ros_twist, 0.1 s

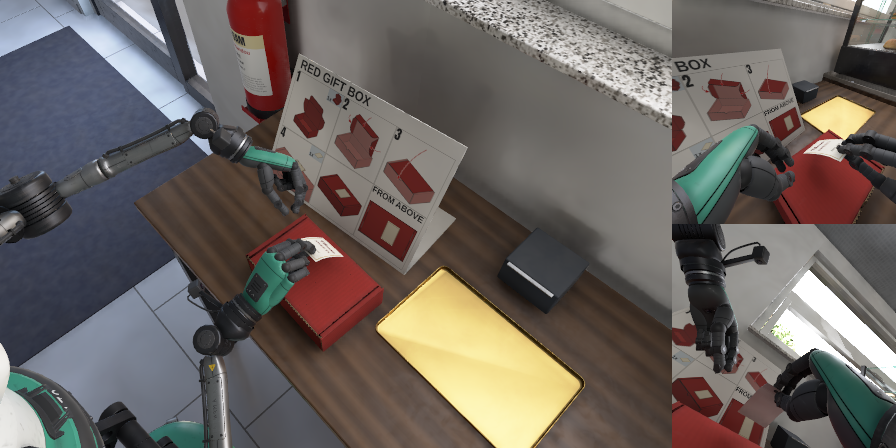R 538 -40 153, 93 -13 -35, 34 -5 94, 0, tips 15 42 123, 24 53 125, 6 53 125, -10 43 56, -22 41 51. L 596 55 146, -31 -54 -78, -87 50 0, 4, tips 15 -37 124, 23 -57 125, 6 -56 125, -10 -40 66, -21 -39 59. Base. Camera 219 -409 925, 42 39 -82, 64 -77 -3

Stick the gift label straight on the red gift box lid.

right_twist: {linear: {x: 0.064, y: 0.000, z: -0.050}, angular: {x: 0.00, y: 0.00, z: -0.09}}
right_gripper: {position: 0.000}
right_thumb: {thumb_x: 0.000, thumb_y: 0.000, thumb_z: 0.000}
right_index: {index_x: 0.000, index_y: 0.000, index_z: 0.000}
right_middle: {middle_x: 0.000, middle_y: 0.000, middle_z: 0.000}
right_ring: {ring_x: 0.000, ring_y: 0.000, ring_z: 0.000}
right_little: {little_x: 0.000, little_y: 0.000, little_z: 0.000}
left_twist: {linear: {x: -0.015, y: -0.076, z: -0.040}, angular: {x: 0.00, y: 0.00, z: 0.00}}
left_gripper: {position: 0.004}
left_thumb: {thumb_x: 0.000, thumb_y: 0.000, thumb_z: 0.000}
left_index: {index_x: 0.000, index_y: 0.000, index_z: 0.000}
left_middle: {middle_x: 0.000, middle_y: 0.000, middle_z: 0.000}
left_ring: {ring_x: 0.000, ring_y: 0.000, ring_z: 0.000}
left_little: {little_x: 0.000, little_y: 0.000, little_z: 0.000}
cmd_vel: {linear: {x: 0.000, y: 0.000}, angular: {z: 0.00}}
